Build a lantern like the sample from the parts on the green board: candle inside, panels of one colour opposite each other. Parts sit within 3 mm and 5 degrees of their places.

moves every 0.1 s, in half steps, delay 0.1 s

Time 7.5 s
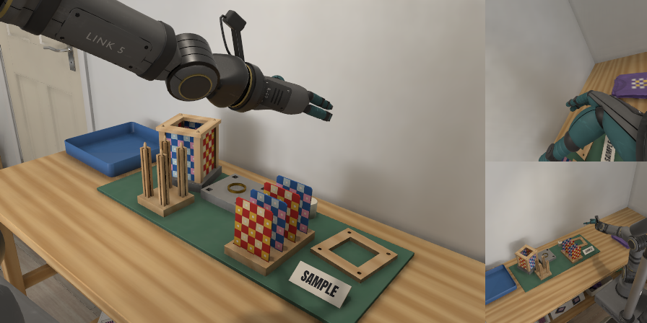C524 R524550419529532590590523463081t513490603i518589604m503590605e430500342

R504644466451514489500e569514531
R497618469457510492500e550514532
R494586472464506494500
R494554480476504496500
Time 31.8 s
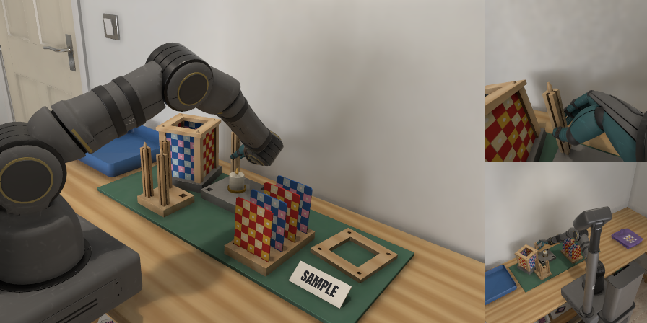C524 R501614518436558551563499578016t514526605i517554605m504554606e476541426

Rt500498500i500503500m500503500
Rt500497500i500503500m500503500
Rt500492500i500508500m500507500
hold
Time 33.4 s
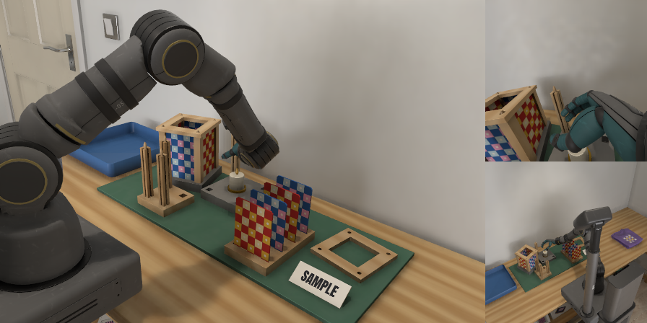C524 R495606502436554555565499576034t513516604i518562605m504562606e474528415

R369508473500502502500
R372506476
R383508483500502502500
R399512493
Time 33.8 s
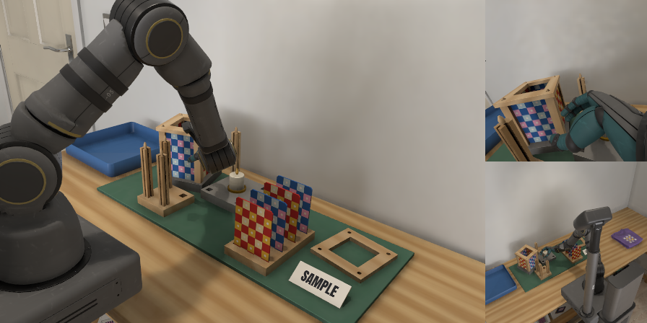C524 R474608498437553556566500575034t513516604i518562605m504562606e469521412

R423518503500500502500
R448518510
R471514510
hold
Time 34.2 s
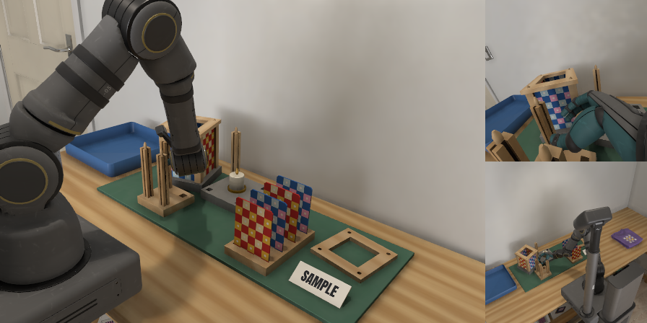C524 R462610498436553556566500575034t513516604i518562605m504562606e466519414

R495504503
hold
hold
hold
hold
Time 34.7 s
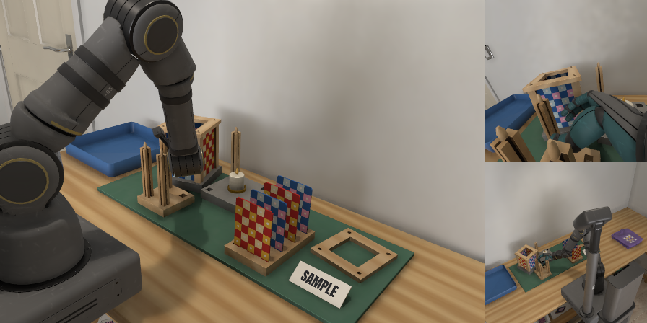C524 R461611499436553556566500575034t513516604i518562605m504562606e466520415

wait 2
R494506507
R487512513500498500500t500503500i500498500m500496499
R482516516t500505500i500495500m500494499
R481518518
R481518518t500504500i500495500m500495500
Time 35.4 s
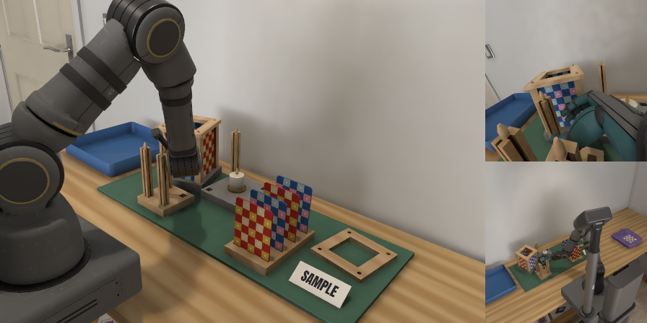C524 R460612500436553556566500575029t513518604i517560605m504559605e467521417

R484516517t500503500i500495500m500496500
R487512511t500503500i500495500m500496500
Rt500503500i500495500m500496500
Rt500504500i500495500m500496500
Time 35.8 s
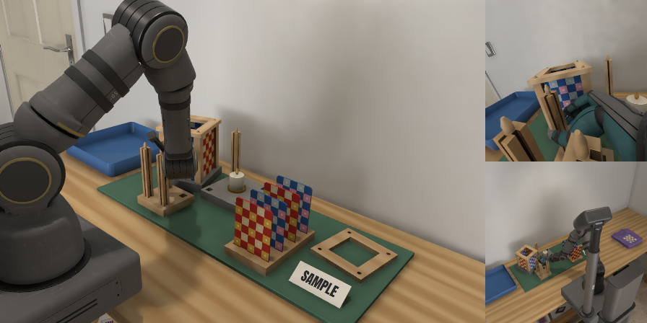C524 R457615503436553555565500576019t513522604i517554605m504554605e468524420

Ri500495500m500496500
Rt500499500i500498500m499500500
Rt500504499i500498499m500499499
Rt501509498i500496498m500498499
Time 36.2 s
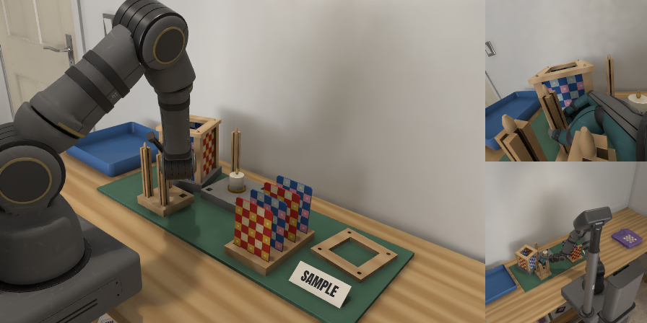C524 R456615503436553556565500576016t513523605i518551606m504551605e468524420

Rt501512497i500494498m500497499
R500496498t500510497i500495498
R500478498t500508498
R502456499
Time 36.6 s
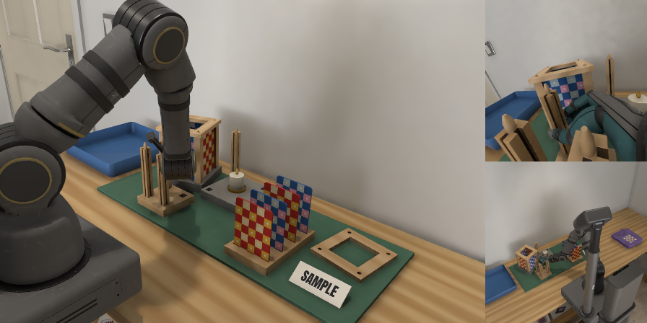C524 R456615503436553555565500576014t513525604i518551605m503552605e468524420

R505434497500504500500t500506499
R508422494500510500500i500496499
R515416487500522500500
R523416481500536500500
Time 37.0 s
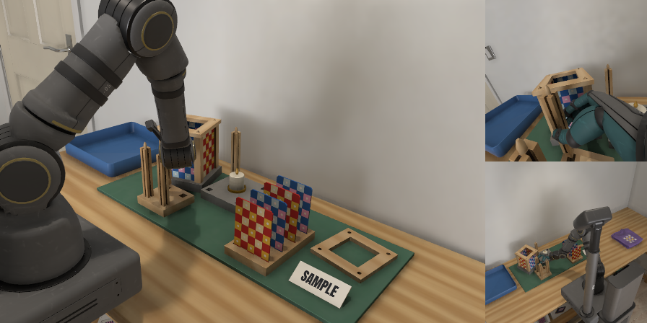C524 R457607503437553557567500574014t513524604i518550605m503551605e463518416

R532426477500544500500t501506498
R536438478502550500500
R541456483500550500500
R546468486500552500500t500505499m500498499
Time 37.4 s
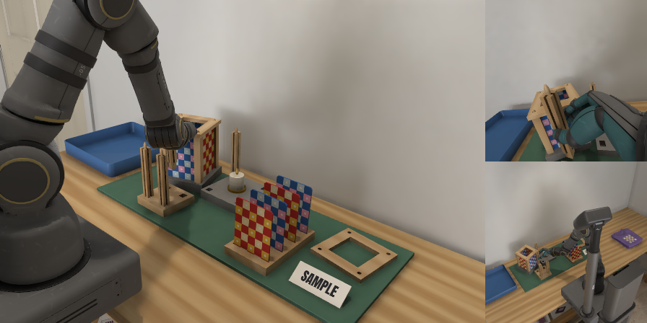C524 R462595500450553569581500559014t513524604i518551605m503551605e451508410

R552478490500552500500
R560484491498552500500i499497499
R567490493498552500500
R575496495498552500500
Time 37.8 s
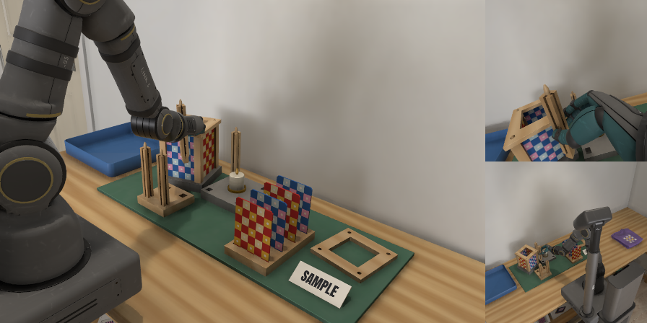C524 R470591499471553580594500534015t513524604i518550605m503551605e443505408

R581500496498552500500
R584504499498552500500
R586508500498552501500
R586510502498552501500
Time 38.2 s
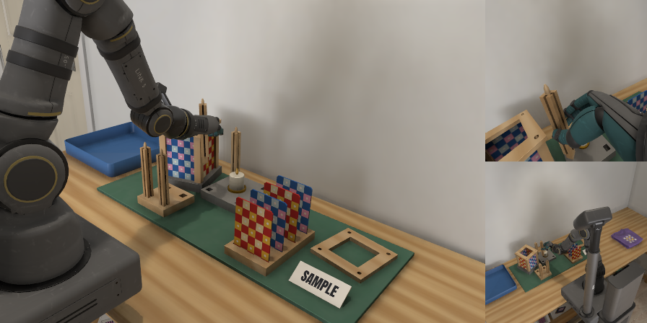C524 R483590498494554584600500507015t513524604i517551605m503551605e443505411

R582514503498552500500
R577514504498552500500
R571516504498554500500
R566518507500554500500
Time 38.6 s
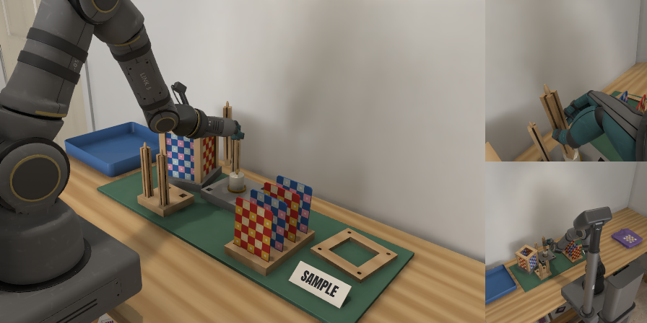C524 R496592499517554582598500479015t513524604i517551605m503551605e446509417

R564524509500552500500
R565532513502552499500
R568542516502550499500
R567550520502546499500
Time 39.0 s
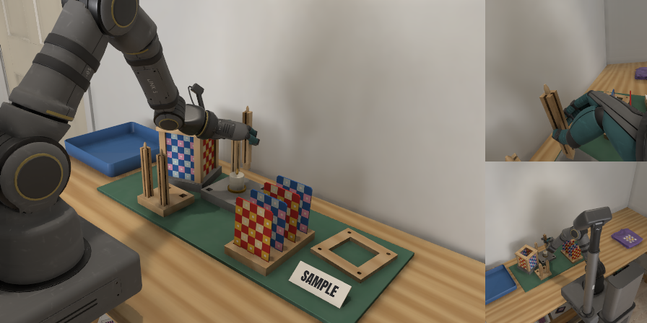C524 R508595500540554574588500453015t513524604i517551605m503551605e450515426

R554554515502534499500
R535552508500520498500
R518536502
R506520499
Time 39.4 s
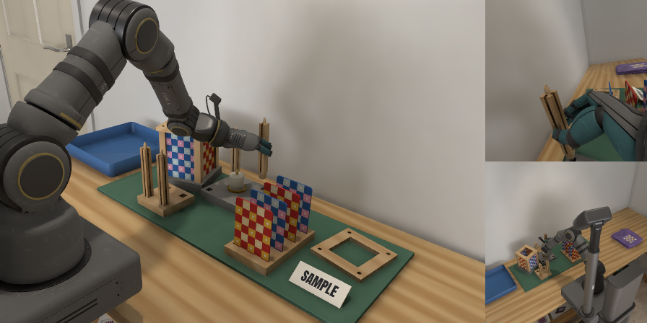C524 R517603502555553565576500435015t513524604i517551605m503551605e455525435

hold
hold
hold
hold
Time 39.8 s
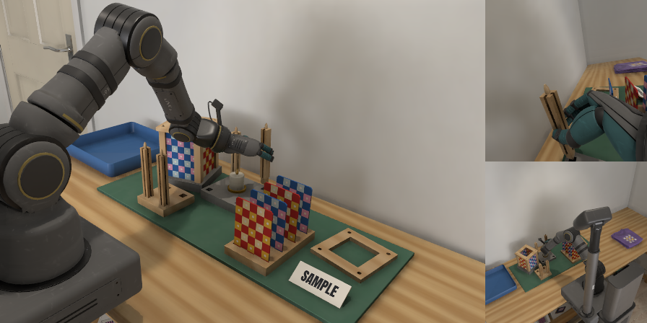C524 R518606502556553564576500434015t513524604i517551605m503551605e456527436

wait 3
R502500499502500500500
R503504497505498503500
R503508497507498504500
R503510497
R503512497
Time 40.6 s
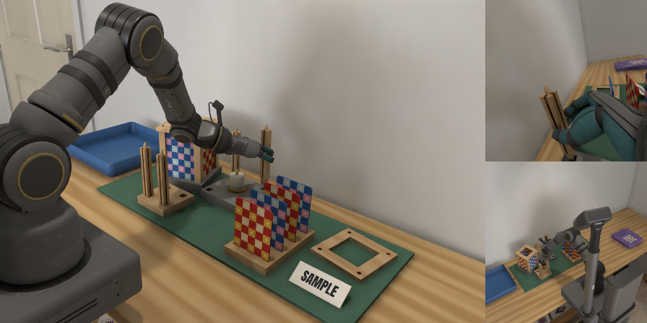C524 R518607502554552566576502435015t513524604i517551605m503551605e456527436

R502512499
R502512499
R502512500
R500512498
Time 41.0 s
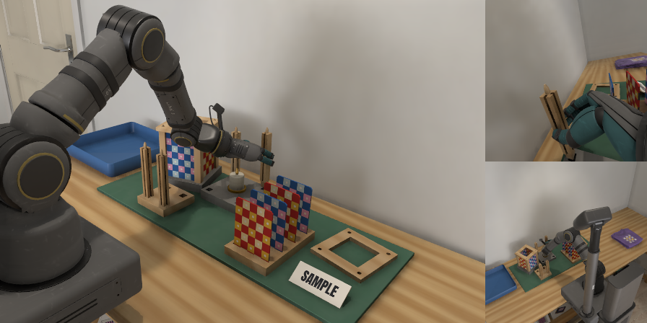C524 R518609502554552566576503435015t513524604i517551605m503551605e457528436

R500512498
R500512498
R500514500
R500514500
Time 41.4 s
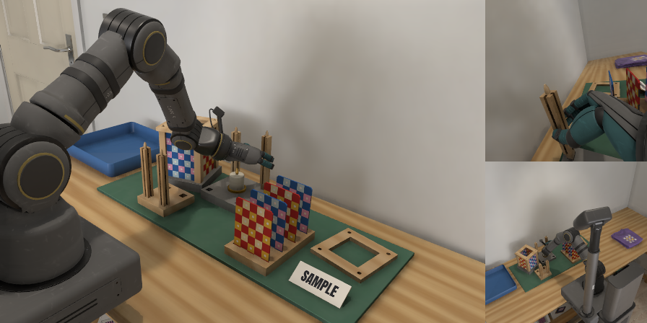C524 R518611502554552566576503435015t513524604i517551605m503551605e457530437

R500514500
R500512500
R502512500t499506499
R502512499
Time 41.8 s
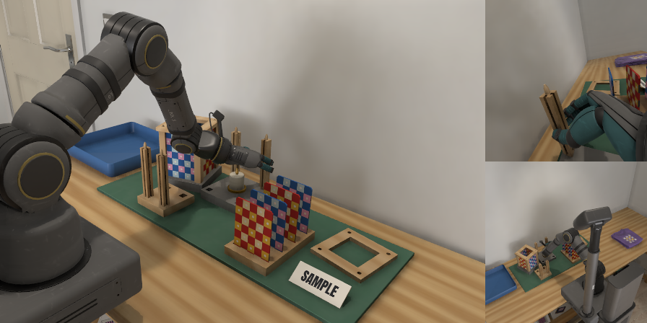C524 R518613502554552566576503435015t513524604i517551605m503551605e457531438

R500512498
R500510498
hold
hold
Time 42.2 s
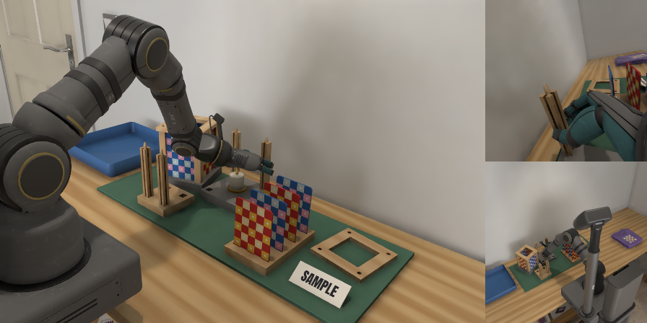C524 R518615502554552566576503435014t512524604i517551605m503551605e458532439

R500498500
hold
hold
hold
hold
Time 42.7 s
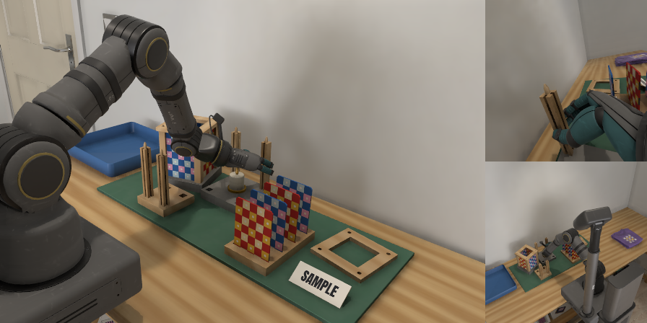C524 R518615502554552566576503435015t512524605i517551605m503551605e458532439

hold
Rt500503500i500498500m500499500
Rt501500500i500499500m500499500
R502498499t500499500i500501500m500501500
Rt500498500i500502500m500502500
Rt500498500i500503500m500503500
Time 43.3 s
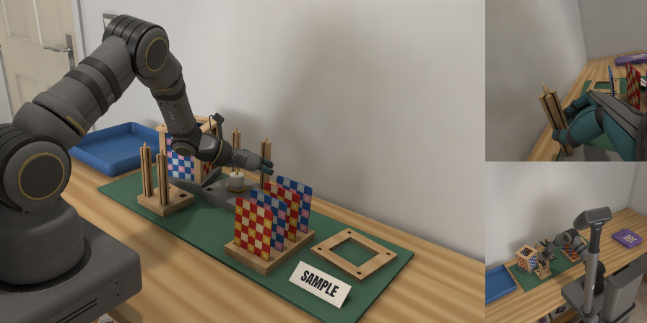C524 R518614502554552566576503435016t513523605i517551605m503552605e458532439

Rt500497500i500503500m500503500
R500498500t500493500i500509500m500509500
Rt500495500
hold
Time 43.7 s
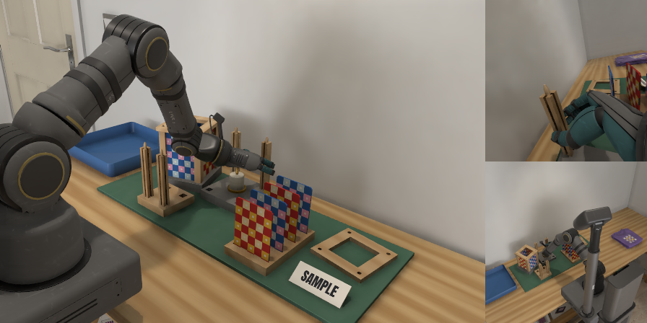C524 R518614502554552566576503435024t512520605i517555605m503556605e458532438

hold
hold
R491488488
R477476474
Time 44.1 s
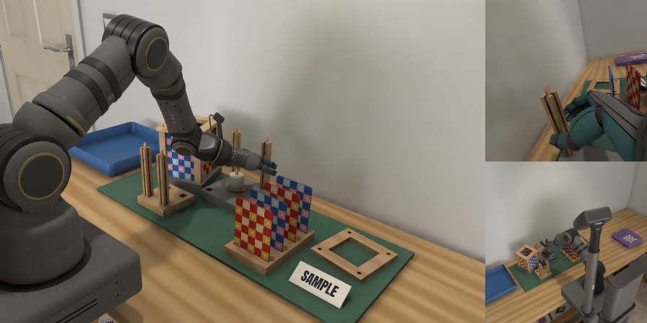C524 R518614502554552566576503435033t512516605i517562605m503562605e458532438

R460460462
R445448454502500499500
R428436448503500497500
R414428445505500495500
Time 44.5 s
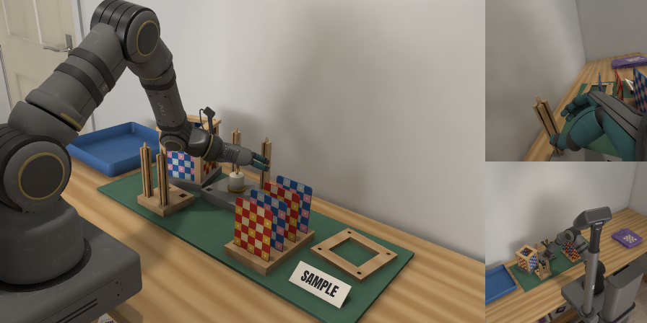C524 R512608496554551567576503435033t512516605i517562605m503562605e455525435

R400426444506500493500
R392428442506500493500
R386438444501500496500
R381448447
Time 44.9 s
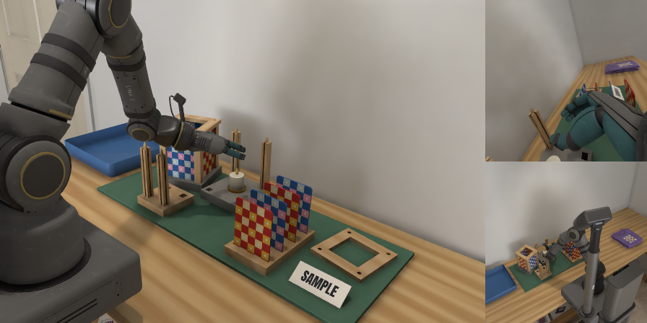C524 R496597488555547569577503436033t512516605i517562605m503562605e446514427

R374462452494502501500
R369474455491502502500
R366486460491502504500
R364496466490500506500
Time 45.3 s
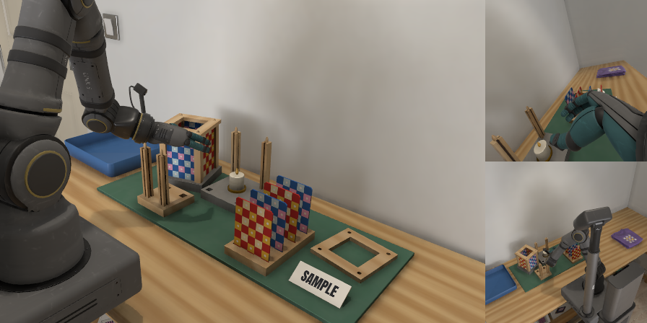C524 R476591480556549567576501436033t512516605i517562605m503562605e436507420

R364512476490500506500
R367528487488500505500
R379554508490500506500
R393574526492502506500
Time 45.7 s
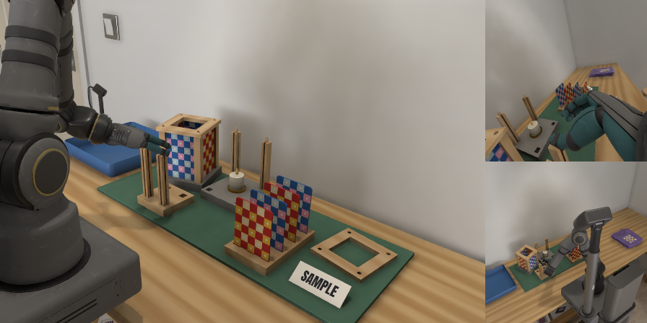C524 R455593477554554565577500436033t512516605i517562605m503562605e431507420

R415584539493500504500
R437584543495500503500
R468570542
R492552535
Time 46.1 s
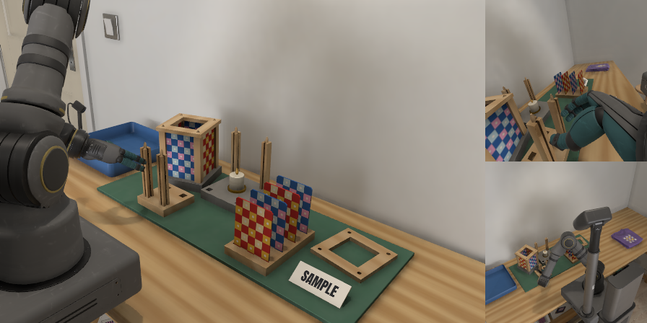C524 R441605483553557562576499435033t512516605i517562605m503562605e429517436

R505532524
R507516512
hold
hold
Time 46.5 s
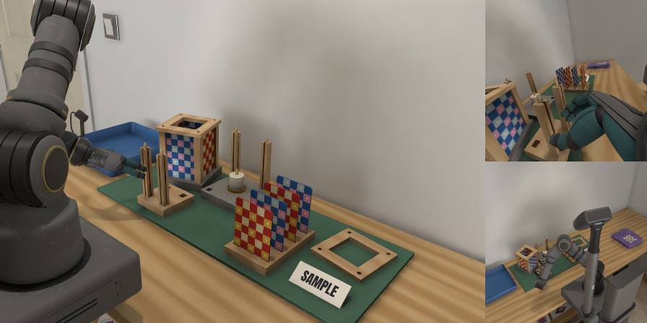C524 R441611486553557562576500435033t512516605i517562605m503562605e428523442

hold
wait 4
R508506508
R515512514500502502500t500505500i500497500m500497500
R520518519t500507500i500494500m500495500
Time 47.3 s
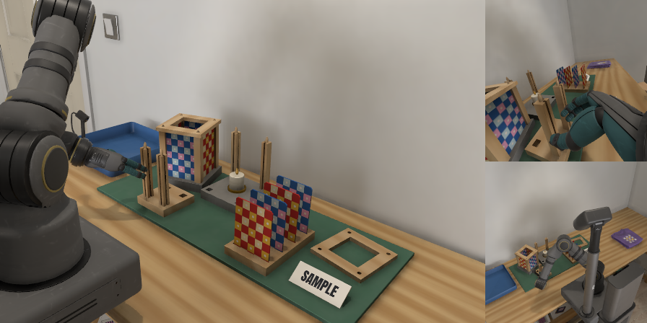C524 R442611487553557563576500436033t512516605i517562605m503562605e428523442

R520518521m500495500
R520518521t500506500i500494500m500495500
R518516519t500505500i500494500m500495500
R514512511t500505500i500494500m500495500
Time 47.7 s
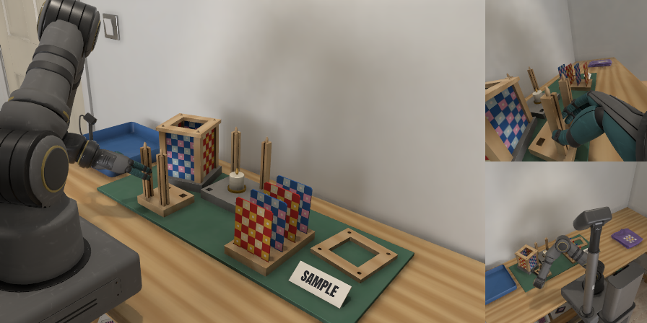C524 R444614490553558562576500435021t512523605i517556606m503557605e429526444

Rt500506500i500494500m500495500
Rt500501500i500499500m500495500
Rt500505498i500496498m500499499
Rt501509497i500494498m500499499
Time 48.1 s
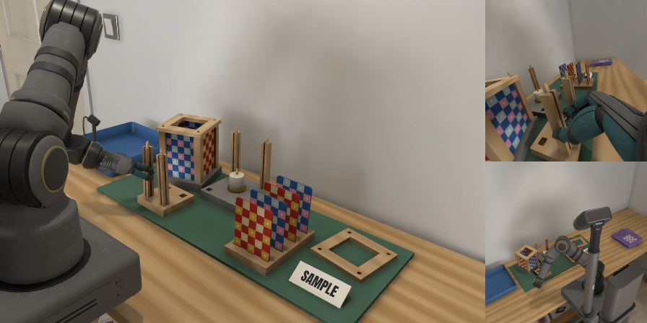C524 R445615492553558562576500435015t513525606i518552606m503553606e430527445

Rt501514495i500492497m500498498
R502500500m500497499
Ri499491497
R502496500t500511497i499492498
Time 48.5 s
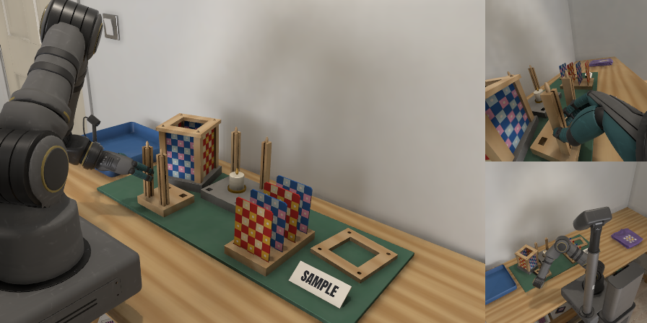C524 R445615492553558562576500435013t513527604i518552606m503553605e430527445

R502478500t500509498i499493498
R502456500t501508498
R502434499i500494498
R502418499500500498500t501508498m501498499
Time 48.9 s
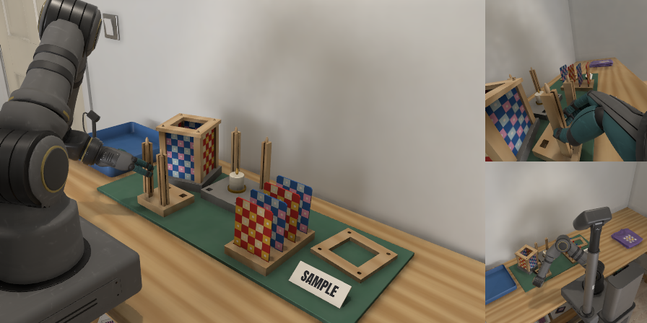C524 R446612492553558562576500435014t512526605i517552606m503553605e430525444

R508406500503500497500
R519400498505496497500t501507498
R537414499505484497500
R558434497505468497500i500495498
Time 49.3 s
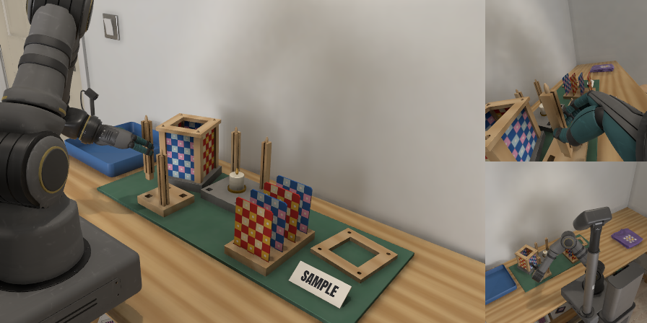C524 R447597492553556564577500436014t512526605i518552606m504553605e430517436

R587456498503458497500i500495499
R608472497502454499500
R617484499502452499500
R617496499502450499500
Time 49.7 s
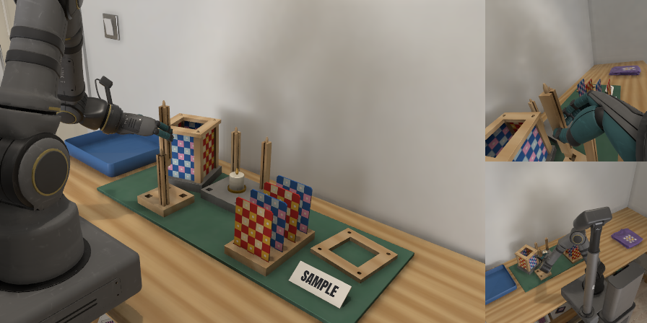C524 R460590493539554575589500454014t512526605i518552606m504553605e432508422

R606506502500448498500
R591516505500448500500
R567518505498448500500
R546518505498448500500
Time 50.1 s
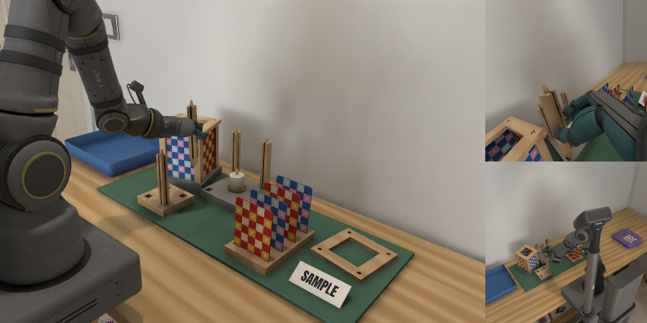C524 R474590494520553582597500476014t512526605i518552606m504553605e435505414

R530514505498448500500
R521514505498448501500
R519514507496448501500
R519516508496446499500
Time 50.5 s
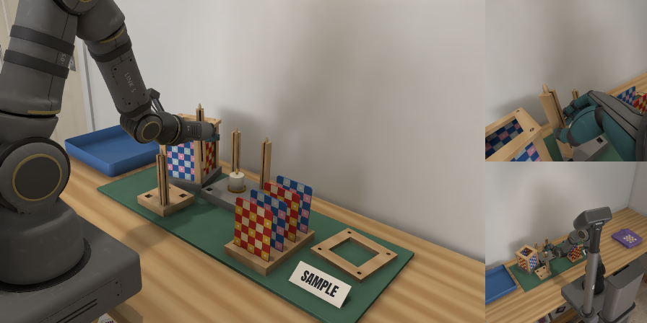C524 R479593495494554584600499508014t512526605i518552606m504553605e440505412

R516518510496446499500
R516520512498446500500e566522491
R516520512498448501500
R517522514498448501500
